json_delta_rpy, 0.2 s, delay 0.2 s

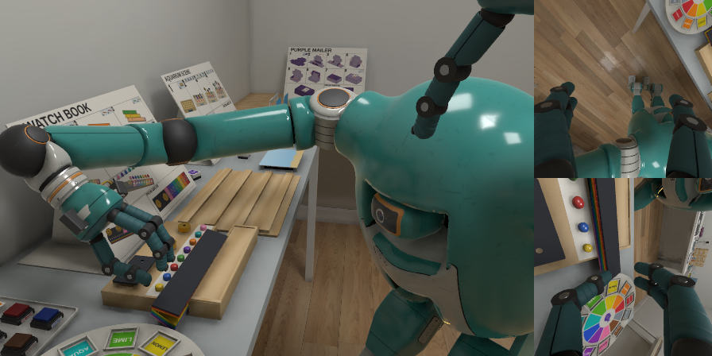R 531 -128 94, -50 52 -69, -49 49 72, 31, tips 0 -25 146, 12 24 146, -12 23 146. L 375 250 346, 0 0 -100, 0 -100 0, 126, tips 0 75 145, 12 -74 147, -12 -74 147. Base. Camera 687 393 431, -52 -77 -36, -83 56 0

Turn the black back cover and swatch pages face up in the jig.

{"right": {"position": {"x": 0.1, "y": -0.5, "z": -0.4}, "rotation": {"roll": 0.3, "pitch": 0.2, "yaw": 0.0}, "grip": 0.25}}
